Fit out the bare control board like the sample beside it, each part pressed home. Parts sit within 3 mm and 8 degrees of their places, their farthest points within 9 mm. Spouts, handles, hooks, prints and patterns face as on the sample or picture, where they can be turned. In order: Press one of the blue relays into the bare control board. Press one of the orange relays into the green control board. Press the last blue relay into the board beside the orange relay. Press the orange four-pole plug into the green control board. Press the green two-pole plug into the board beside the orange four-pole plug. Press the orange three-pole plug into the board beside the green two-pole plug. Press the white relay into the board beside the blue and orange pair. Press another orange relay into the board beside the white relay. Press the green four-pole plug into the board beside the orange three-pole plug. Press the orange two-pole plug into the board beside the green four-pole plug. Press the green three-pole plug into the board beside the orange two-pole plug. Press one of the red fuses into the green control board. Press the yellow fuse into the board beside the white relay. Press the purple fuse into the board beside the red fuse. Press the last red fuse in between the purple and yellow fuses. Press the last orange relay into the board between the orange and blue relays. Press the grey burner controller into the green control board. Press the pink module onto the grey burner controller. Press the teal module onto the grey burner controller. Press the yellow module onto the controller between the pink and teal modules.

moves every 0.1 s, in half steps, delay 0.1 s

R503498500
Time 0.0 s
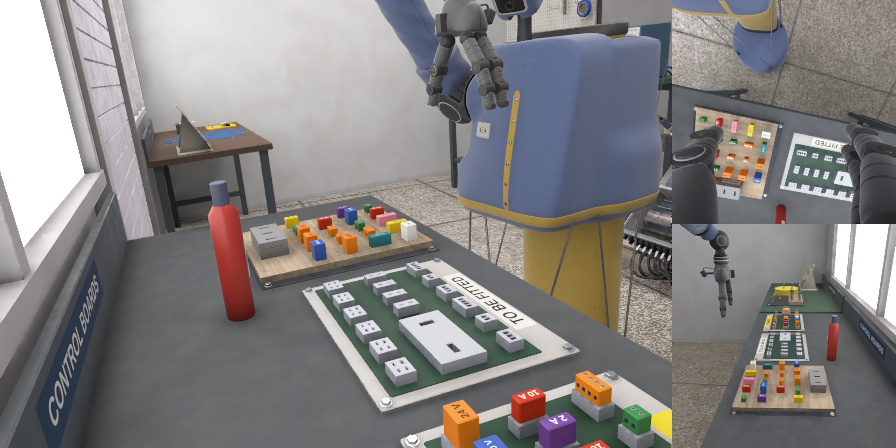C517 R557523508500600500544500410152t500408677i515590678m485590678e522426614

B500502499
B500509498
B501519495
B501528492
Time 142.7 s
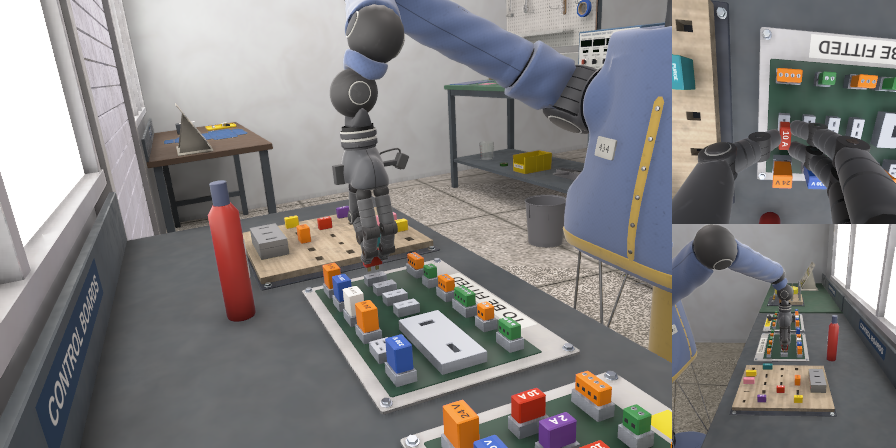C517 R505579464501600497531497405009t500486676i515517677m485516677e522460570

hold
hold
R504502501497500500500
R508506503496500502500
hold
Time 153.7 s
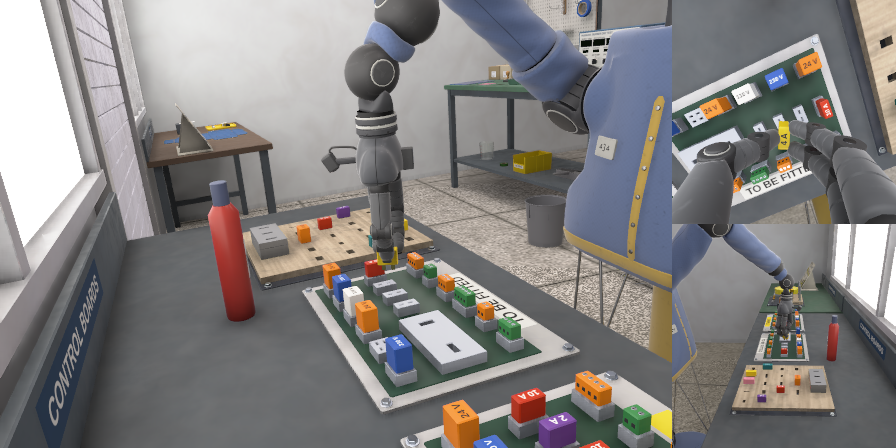C517 R512571442500600505511495599009t500484676i515515678m485515678e543438537

R517538468498444499500e507508459
R506534492498462499500
R502520501497482500500
R502508501
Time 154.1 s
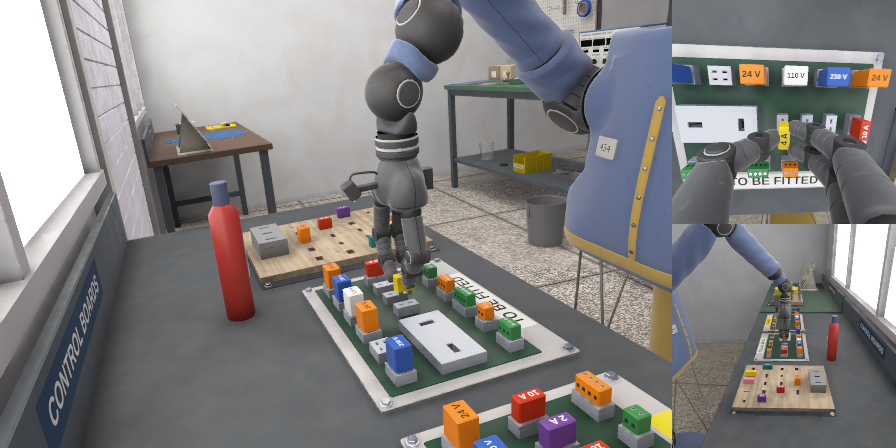C517 R516578433499600505472495596009t500484676i515515678m485515678e546439526

hold
R503498500
hold
hold
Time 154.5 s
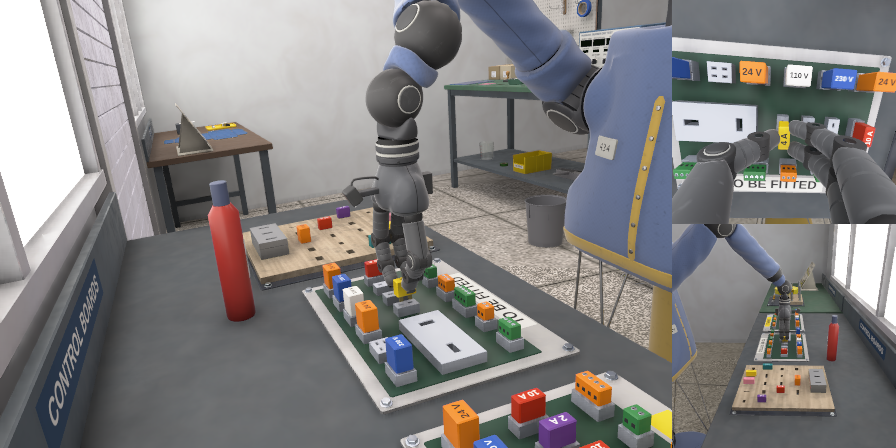C517 R516579434499600504470496595009t500484676i515515678m485515678e546439526

R502500497502502501500
R502502497502504501500
R502504497
hold
R503504500
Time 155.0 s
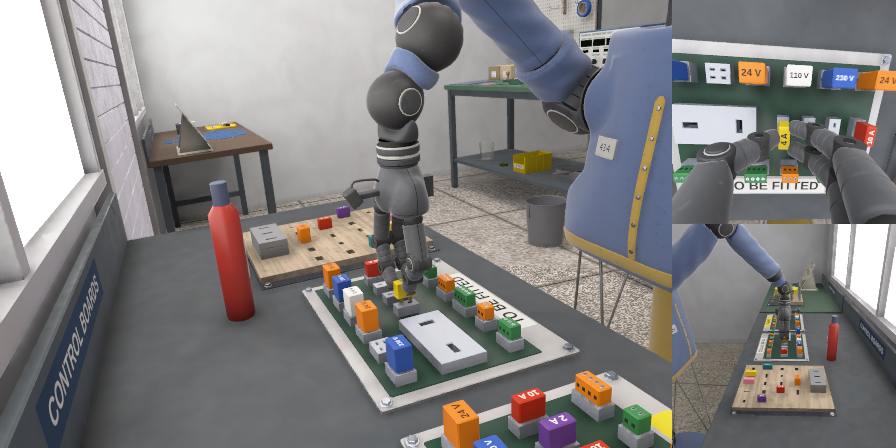C517 R516580433498600504471495596009t500484676i515515678m485515678e545440525

R504506498
R504508498
R501508498
hold
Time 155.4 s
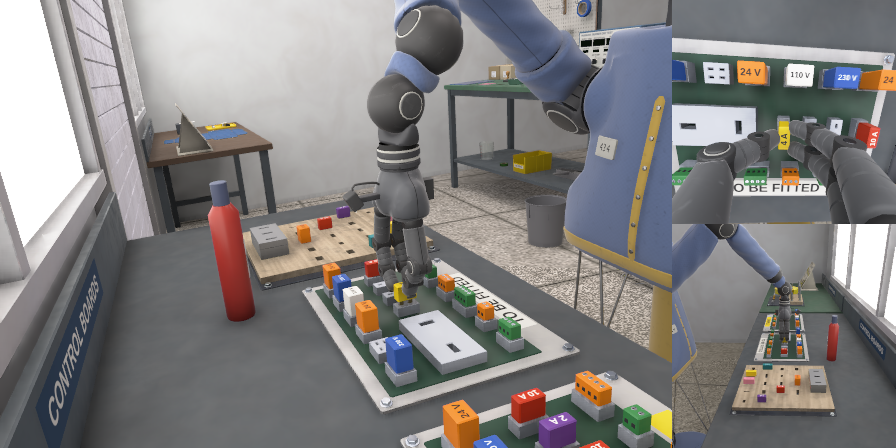C517 R516581433498600504471495596009t500484676i515515678m485515678e545440525

hold
R503502500
hold
R503504500
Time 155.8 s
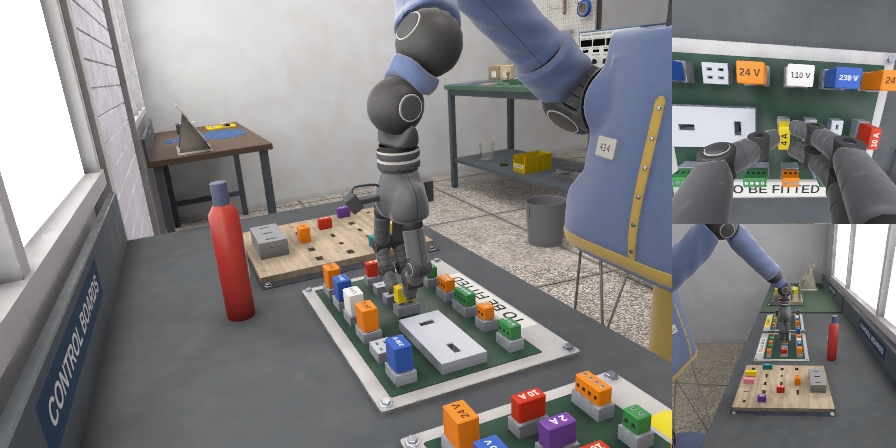C517 R516582433498600504471495596008t500484676i515515678m485515678e545441525

R503510500
R503518500
R503524500
R503520500
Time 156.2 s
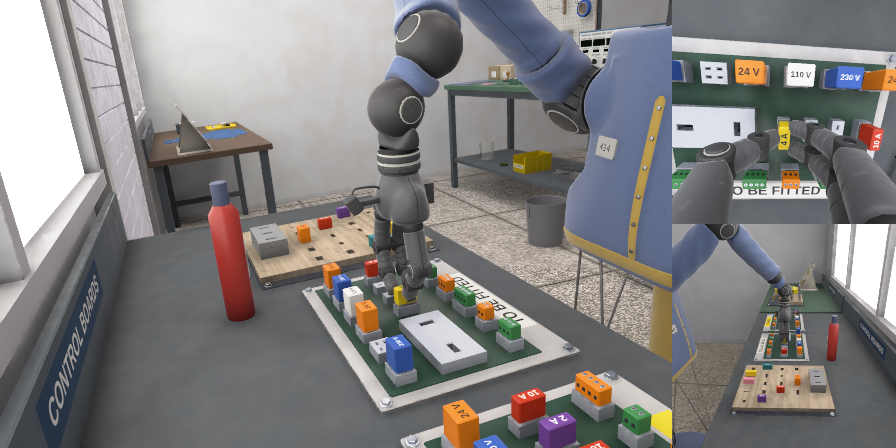C517 R516583433498600504471495596008t500484676i515515678m485515678e544441525

R503522500
hold
R503518500
R503512500
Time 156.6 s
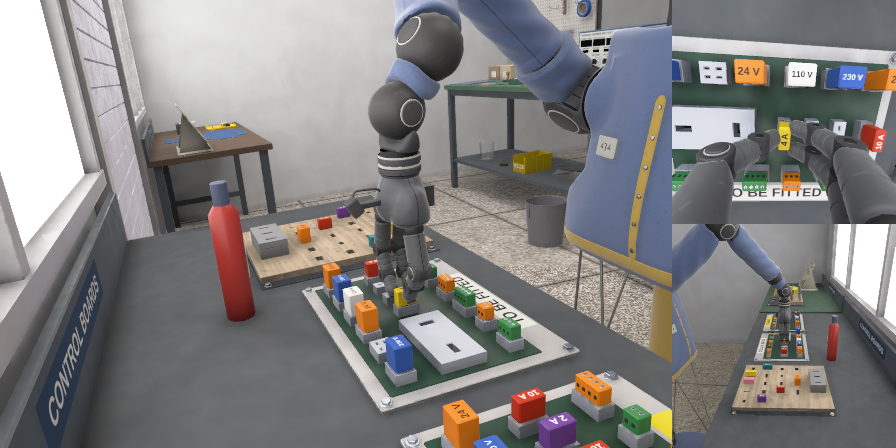C517 R516584433498600504471495596008t500485675i515515678m485516678e544442524

R503506500
R503502500
R503500500
hold
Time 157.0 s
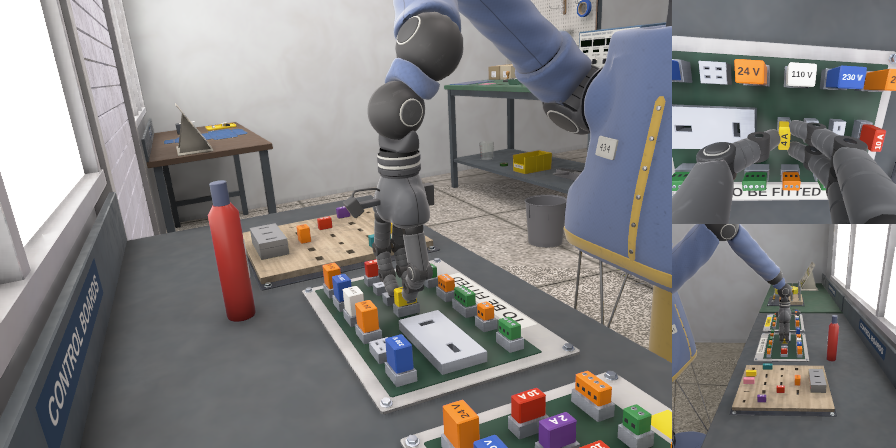C517 R516583433498600505471495596008t500485675i515515678m485515678e544442524

hold
R503500500t500513495i500489496m500489496
R503498500t500501500i500499500m500499500
Rt500499500i500501500m500501500
R503498500t500498500i500502500m500503500
Rt500497499i500503499m500503499
hold
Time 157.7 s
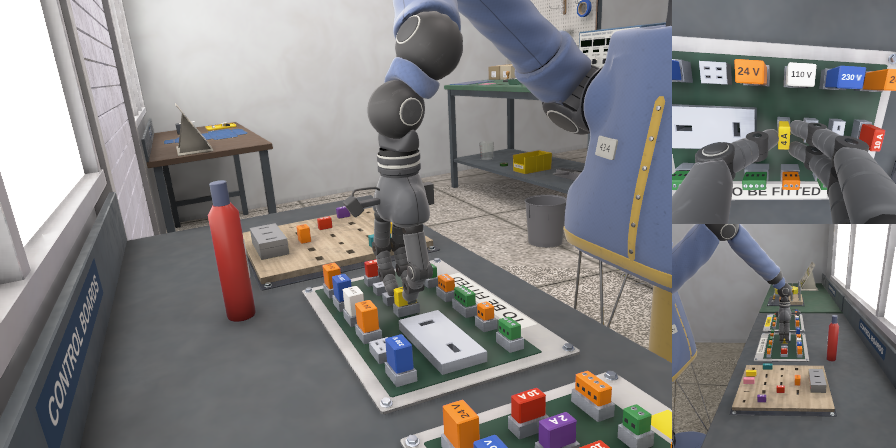C517 R516583433498600504471495596013t500482676i515517679m485518678e544441525

R503490500i500502500m500502500
R503476500t500499500i500503500
R501458506t500499501
R500446517t500498501m500501500
